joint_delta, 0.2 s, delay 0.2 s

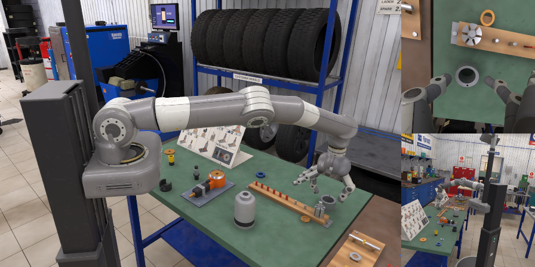R joints 6 81 39 43 -65 78 -135, 800 104 72, 0 0 -100, -72 70 0, 70, tips 0 -48 176, 30 125 157, 0 46 178, -30 124 157. Torso joints 918. Base. Camera 229 -784 752, 8 91 -40, 100 -9 -2

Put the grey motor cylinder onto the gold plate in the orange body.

R489513498471500510487500t500500500i500500500m500500500r500500500 B500500500
